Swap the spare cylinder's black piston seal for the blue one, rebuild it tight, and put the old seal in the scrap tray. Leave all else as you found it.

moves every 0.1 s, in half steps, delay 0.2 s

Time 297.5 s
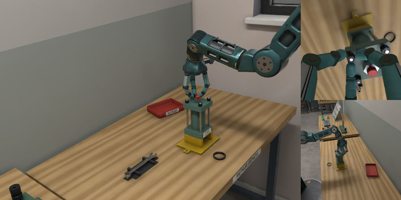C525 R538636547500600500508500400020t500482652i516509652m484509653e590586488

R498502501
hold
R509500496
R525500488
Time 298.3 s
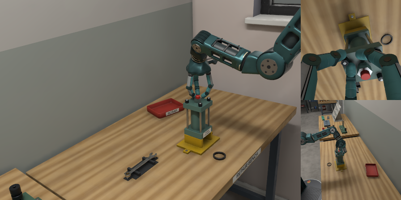C525 R542636546499600500508500400020t500482652i516509652m484509653e593588486

R473502524m504497498
R476502494m504498498
R483498472
R486498460
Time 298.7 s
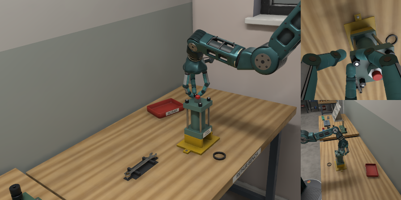C525 R538636551500600500508500400021t500482652i516509652m483510653e589585490

R494500464m500500501
R514502482i496497498
R529502497i498499499m499500500
R539502506
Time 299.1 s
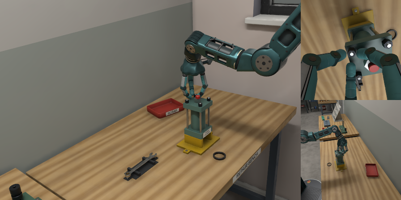C525 R536636544499600500508500400020t500481652i517510653m485509653e590587486

R536502514t500504499i500500501
R513500523t500505499
R489498528t500502499
R473498530
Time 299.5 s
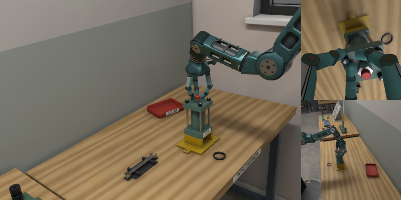C525 R542637547499600500508500400020t500481653i516509652m484509652e592588487

R469500521t500499500m505497499
R476502499m505497499
R484500476m502499500
R486500460i498499499
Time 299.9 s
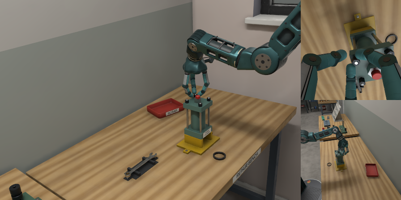C525 R537636550500600500508500400020t500483652i516509653m483510653e589585490

R494500462m499500500
R511502479i496498498
R528502495i499499499
R540504508
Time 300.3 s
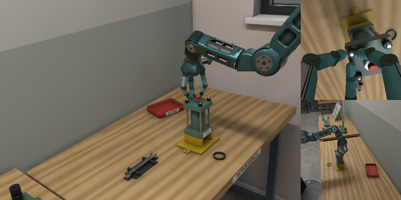C525 R536636545499600500508500400020t500481652i516509653m485509653e589587486

R538504515t500504499
R515500522t500505499
R489498526
R473498530t500500499
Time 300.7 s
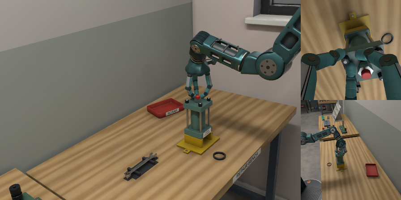C525 R542637547499600500508500400020t500481653i515509652m484509653e592588487

R468500523t500499500
R474502499m505497498
R482500477m502499499
R487498462i498499500
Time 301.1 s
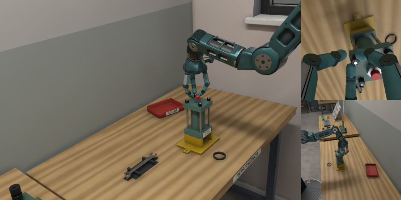C525 R537636551500600500508500400021t500482652i516509652m483510653e588585490

R495500461
R510500477i495497499m499500500
R526502496i498499499
R540504508
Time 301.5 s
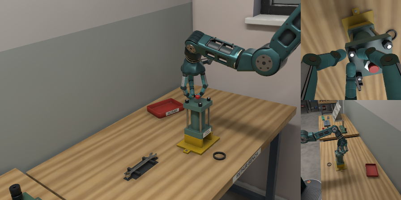C525 R536636544499600500508500400020t500481653i516509653m485509652e589587486

R538504515t500504498i501500500
R515500522t500505498
R489498528
R473498530t500500501m502499500
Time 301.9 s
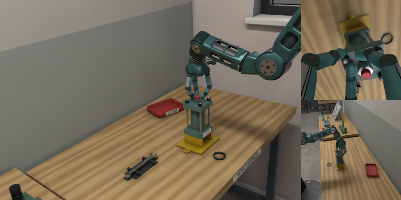C525 R542637547499600500508500400020t500481652i515509652m484509652e592588487

R469500521t500499501
R476502499m505497498
R482500477m502499499
R487498462
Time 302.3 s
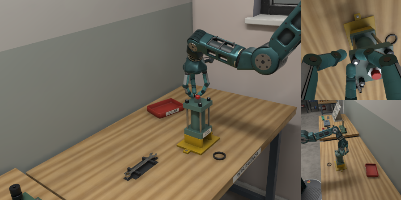C525 R537637551500600500508500400021t500482653i517510653m484509653e588585490

R495500461i496498499
R511502479i495497499
R526502496i498499499m499500500
R539504506t500503499
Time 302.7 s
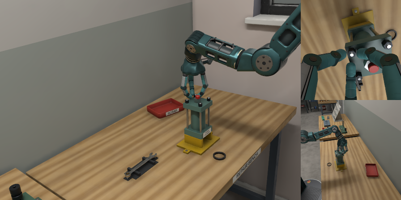C525 R536636544499600500508500400021t500480653i516509653m485509652e589587486

R536502514t500505498i501500500
R515500522t500506497
R490498517t500502499
R476498505t500499500m502499500
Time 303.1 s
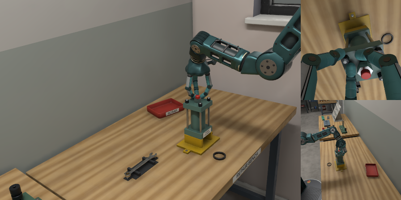C525 R542636547499600500508500400020t500482653i515509652m484509652e592588487

R476500499t500499501
hold
hold
hold
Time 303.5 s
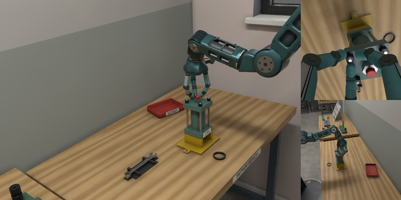C525 R538636547500600500508500400020t500482652i515509652m484509653e590586488

hold
hold
hold
R497502499
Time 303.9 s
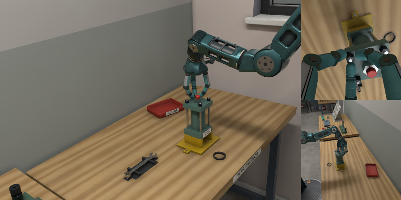C525 R539636547499600500508500400019t500482653i515509652m484509653e590586488

R499500498
hold
hold
hold
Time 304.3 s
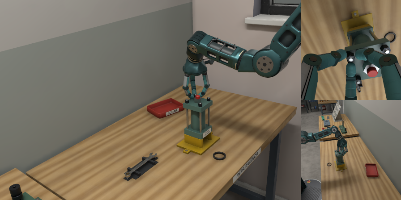C525 R538636547500600500508500400019t500482653i515509652m484509653e590587487

R498500501500474500500
R498502501500446500500
R500502500500436500500
R503500501500440500500
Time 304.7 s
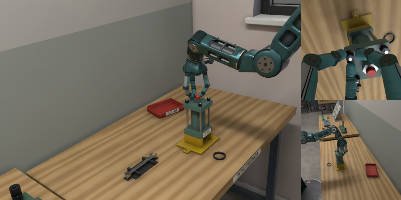C525 R538636547500600500516500401019t500482653i515509652m484509653e591587487

R503500501500462500500
hold
hold
hold
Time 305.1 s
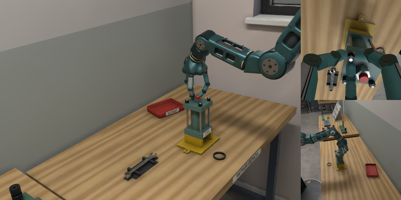C525 R538636547500600500554500416019t500482653i515509652m484509653e594589487

hold
hold
R504498499
hold
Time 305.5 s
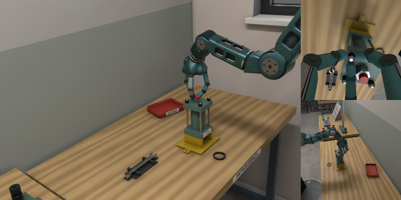C525 R538636547500600500554500416019t500482653i515509652m484509653e595589487

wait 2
Rt500505500i496498500m505497500
hold
Rt500506500i496497500m505497500
Rt500500499i495497500m505497500
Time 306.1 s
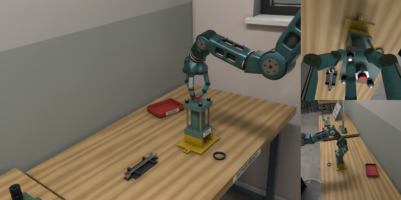C525 R538636547500600500554500416016t500484653i514508653m486508653e595589487

Rt500507497i493496496m508496496
Rt500520489i478487485m522487484
Rt500530481i467481471m533481470
hold
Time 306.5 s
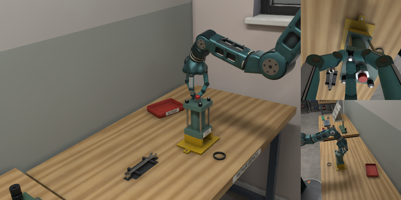C525 R538636547500600500554500416010t500485653i511507653m490506653e595589487

R500500500500520500500
R502498499500556500500i469482473m531482473
R502498499500580500500
R502498499500588500500t500529481i468481471m532481470
